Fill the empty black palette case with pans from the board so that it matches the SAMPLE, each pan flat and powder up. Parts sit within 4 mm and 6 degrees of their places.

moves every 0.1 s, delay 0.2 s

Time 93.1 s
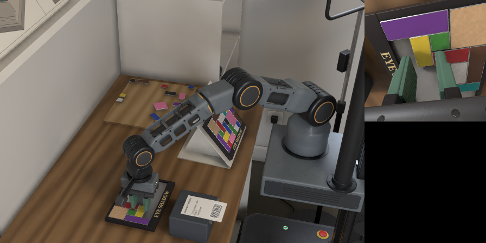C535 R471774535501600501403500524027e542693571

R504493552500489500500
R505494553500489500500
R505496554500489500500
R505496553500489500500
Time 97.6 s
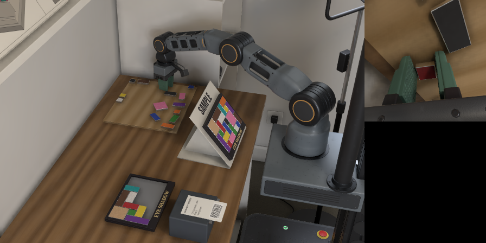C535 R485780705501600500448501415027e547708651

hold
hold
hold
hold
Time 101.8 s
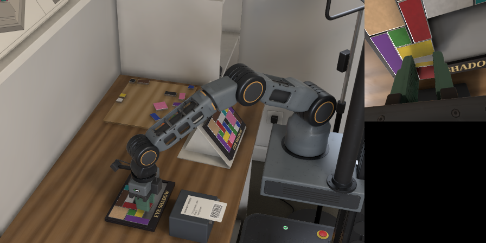C535 R474775528501600501532499595022e543697567

hold
hold
hold
R501502500
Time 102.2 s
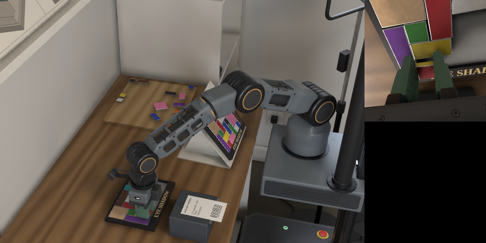C535 R474777525501600500527500596022e543698566

R501504501
R500504500
R500503500
hold
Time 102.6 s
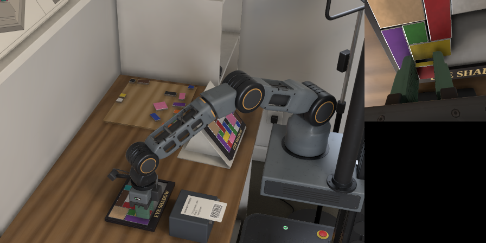C535 R474778526501600500528500596022e542699566

R500501499501500501510
R500500499500500501505
R500500500500500500500
hold
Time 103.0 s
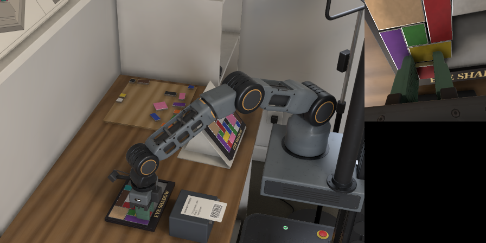C535 R474778525500600501528499596022e543699565

hold
hold
hold
hold
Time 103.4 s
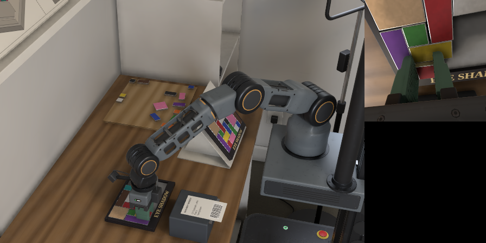C535 R474778525500600500528499596022e542699566

hold
hold
R500492500
R500484502
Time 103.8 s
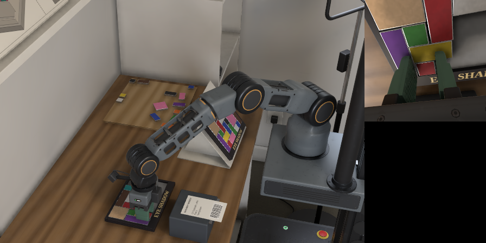C535 R474778525500600500528499596027e542699566

R501473507500501500500
R501467514500503500500
R501464526500505500500
R501466537500506500500
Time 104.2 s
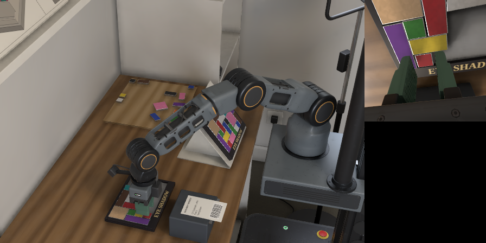C535 R474770527500600500529500596027e545693568

R501470545500507500500
R501475549500508500500
R501480552500509499500
R501484553500509499500
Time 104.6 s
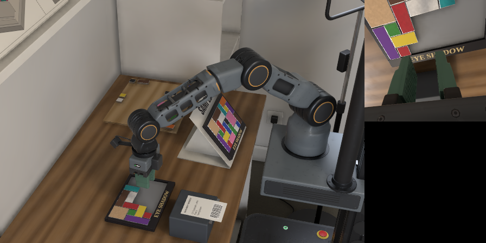C535 R474756544500600500538500593027e549680578

R501488554501509500500
R501491554501510500500
R502493555500510500500
R501495554500509500500
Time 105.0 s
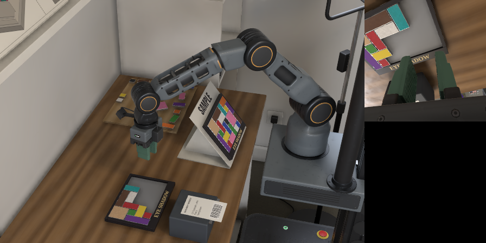C535 R475750566500600500550500587027e553673589

R501497554501509500500
R501500555501509499500
R501501555500510500500
R501503555500510500500
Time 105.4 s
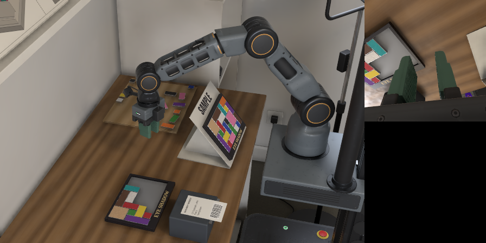C535 R475748590500600500562500579027e555670598

R501506554501509500500
R501508554501509500500
R501511554500509500500
R501513554500509500500
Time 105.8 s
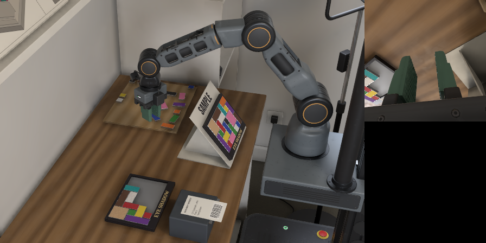C535 R476750613501600500572500569027e555670607

R501518552501509500500
R501522549501509500500
R501527544500508500500
R501530538500506500500
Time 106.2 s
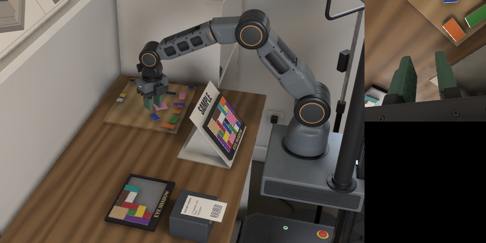C535 R476756636501600500581499559027e551675617

R500530527501504500500
R500528517501503500500
R500523508
R500516503
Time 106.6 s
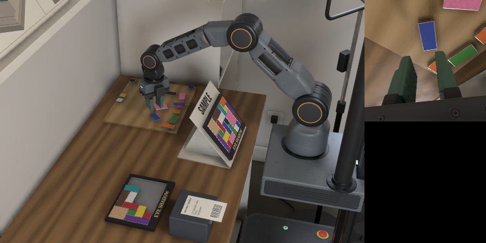C535 R476769650501600500586499552027e547682623

R500508501
hold
hold
hold
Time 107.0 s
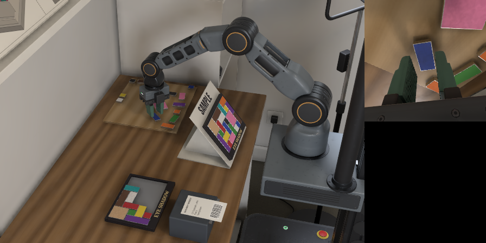C535 R476775652501600500586499551027e545684624

R500504499
R500508499
R500511499
R500509500500501500500
R500506500
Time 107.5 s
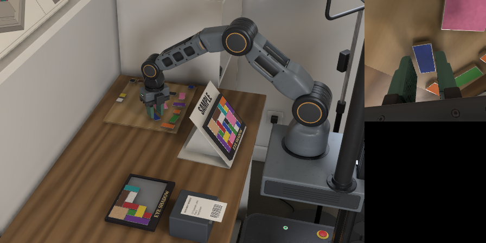C535 R476777651501600500586499551027e545685625

R500503500
hold
hold
R500500500500500500473
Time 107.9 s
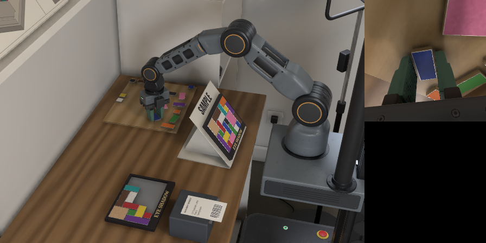C535 R476779651501600500586499550027e544686625

hold
hold
hold
hold
hold
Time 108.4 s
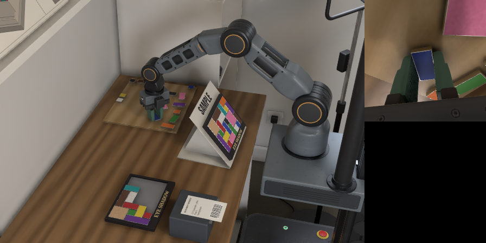C535 R476780651501600500586499550022e544686625

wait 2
R500493498500499500500
R500487493500498500500
R500484480500496500500
R499485467500494500500
R497487455500492500500
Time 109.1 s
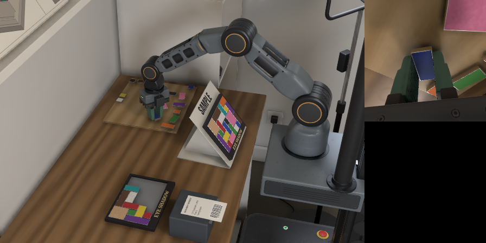C535 R476776649501600500585499552022e546683622

R497490448499490500500
R497493445499489500500
R497494444500489500500
R497496444500489500500
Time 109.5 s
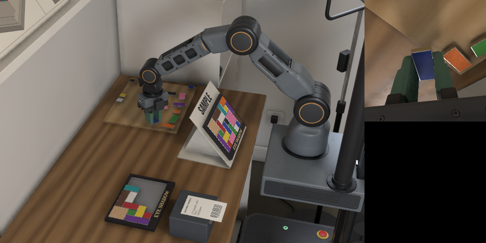C535 R475771629501600500578499563022e547678612

R497496445500489500500
R498498445499489500500
R498499444499489500500
R497500443500489500500
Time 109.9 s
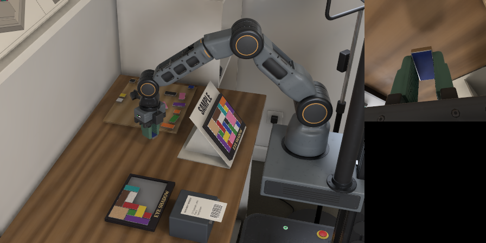C535 R474769605501600501567499575022e548677602

R497500444500490500500
R497500444500489500500
R497502445499489500500
R497503444499489500500
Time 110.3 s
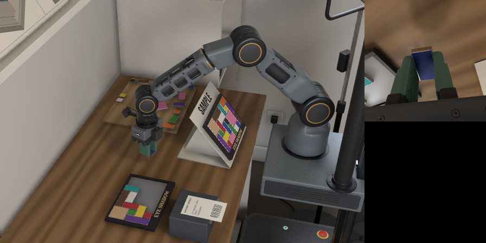C535 R473769581501600501554499584022e547679591

R497504445500490500500
R497505447500490500500
R497507451500490500500
R498508458499492500500
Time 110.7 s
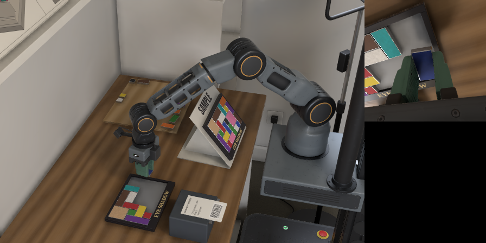C535 R472770557501600501540499592022e544685580

R499509467499494500500
R499509479500496500500
R499509488500497500500
R499506495
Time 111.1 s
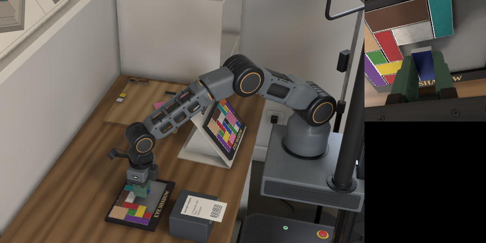C535 R471774541501600501529499596022e542693573

hold
hold
hold
R500500500
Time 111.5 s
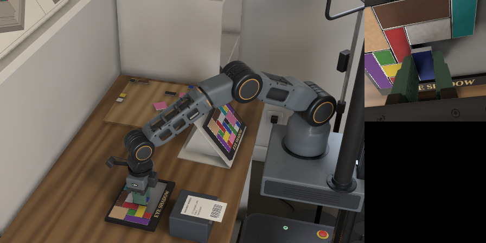C535 R471776539501600501527499596022e542694572

R501502500
R501504500500500501500
R500505500
R499504500
R499503500
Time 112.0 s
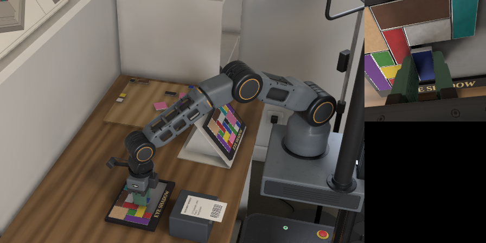C535 R471778539500600501527499596022e542694572

R499501500500500500510
R500500500500500500505
hold
hold
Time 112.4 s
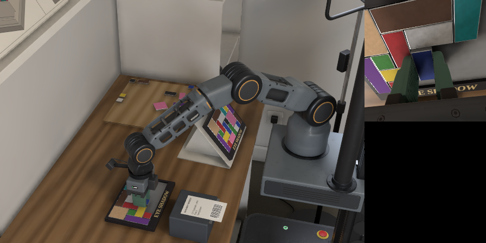C535 R471778539500600501527499596026e541695572

hold
hold
hold
hold
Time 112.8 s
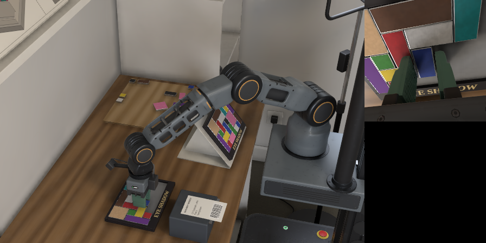C535 R471778539500600501527499596027e541695572

hold
R500492500
R500483501500501500525
R500471502
R501463504500502500500
R502454508500504500500
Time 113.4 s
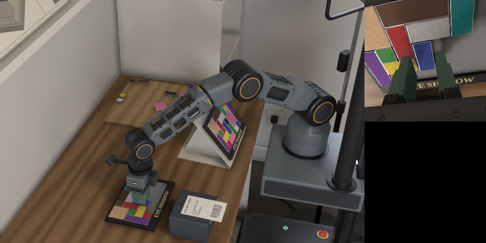C535 R471772539500600501528499596027e543692573

R503450513500506500500
R503449519500508500500
R504451524500511499500
R506454530500514499500
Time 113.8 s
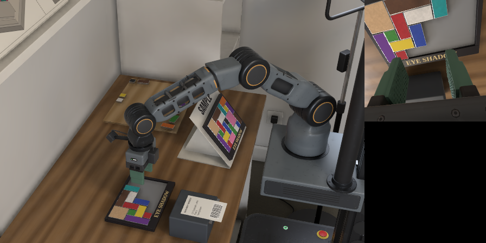C535 R472751544500600501536499593052e548682577

R507458535500517500500
R508463540500519500500
R508468544500521500500
R509474548500522500500
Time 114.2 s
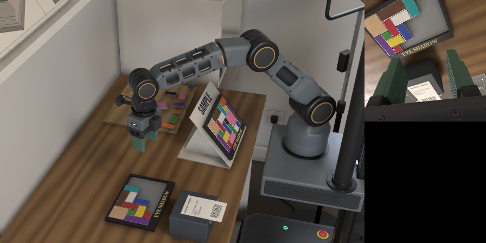C535 R474733559500600501558500582052e555673585

R509480551500524500500
R510486553500525499500
R510492553500525499500
R510499554500525500500
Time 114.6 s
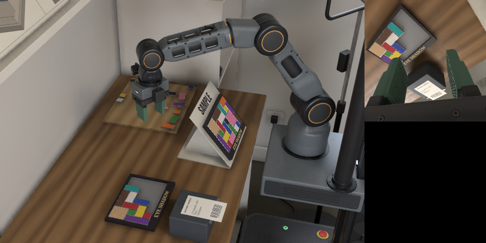C535 R478724580500600500582500557052e562666595

R510505554500526500500
R509511553500525499500
R509517552501524499500
R509523550501523500500
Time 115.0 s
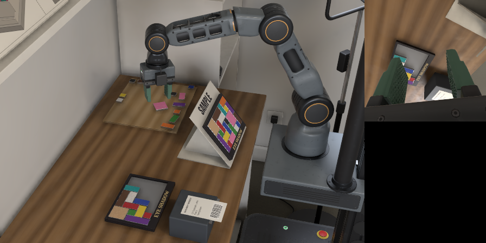C535 R482725603501600499597500522052e566662603

R508528546500522500500
R507535542500520500500
R506540537501518500500
R506545531501515500500
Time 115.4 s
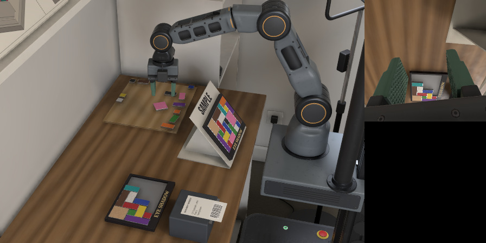C535 R486737623501600499599499490052e566663609

R505547526500512500500
R504549520500509500500
R502548515501507500500
R501542509501504500500
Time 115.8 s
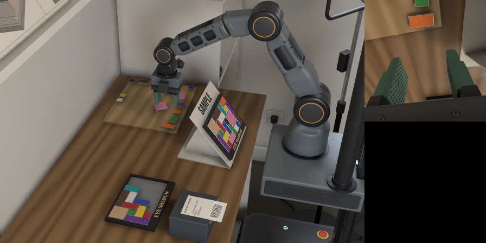C535 R488757635501600499596499471052e560667614

R501535505500502500500
R500525502
R500517500
R500508500
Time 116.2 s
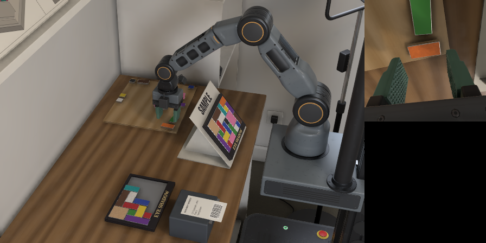C535 R489773637501600500594499467052e554673617

R500503500
hold
hold
R500503499500501500500
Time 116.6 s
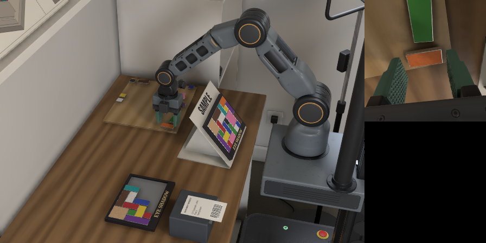C535 R489775637501600500594499467052e553673617

R499507499
R499510499
R500509500
R501507500
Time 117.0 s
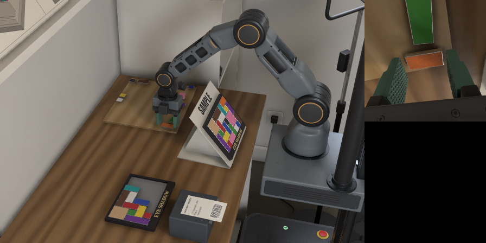C535 R488777637501600500594499466052e552675618

hold
R500501500
R500500500500500500460
R500500500500500500460
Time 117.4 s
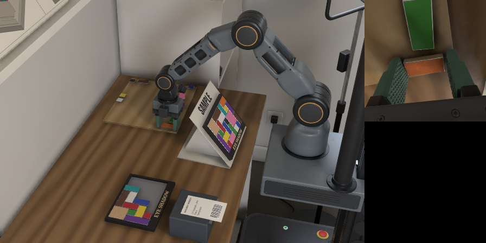C535 R488779637501600500594499466052e551675618

R500500500500500500460
hold
R500500500500500500460
R500500500500500500490
R500500500500500500490
R500500500500500500490
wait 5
R500493500
R500484499
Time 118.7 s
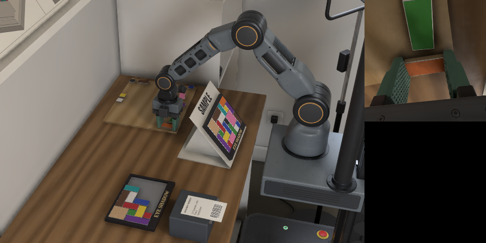C535 R488779637501600500594499466046e551675618

R499473497500502500500
R497466492500505500500
R494460484500509500500
R492457475500514500500
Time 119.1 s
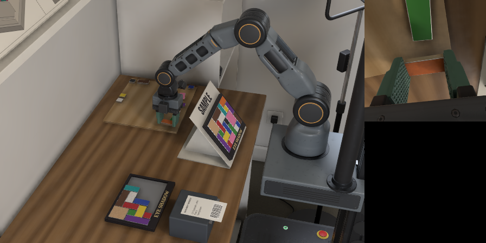C535 R488771636501600500593499464046e555671616

R489461467500519500500
R486467461500523500500
R484475456500526500500
R484481453499527500500
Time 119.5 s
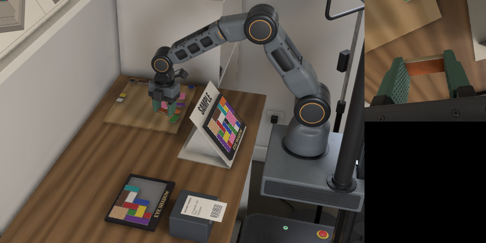C535 R484754625501600501583500444046e559667609

R483488451499529500500
R483493451499529500500
R482499450500529500500
R482505450500530500500
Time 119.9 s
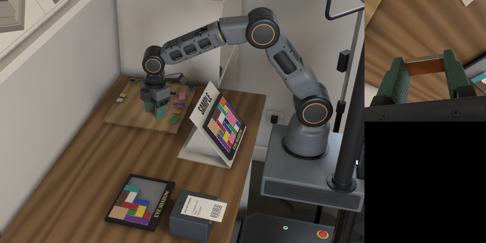C535 R477747604501600501553500415046e556669602

R483511451499529500500
R483516452499528501500
R484523455500527501500
R485530458500525500500
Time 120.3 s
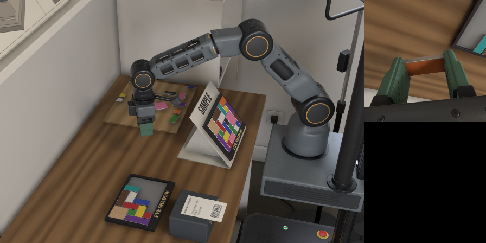C535 R470750583501600501513500401046e549676593

R488535466499520500500
R491538475499515501500
R494536484499510501500
R496531491500506500500
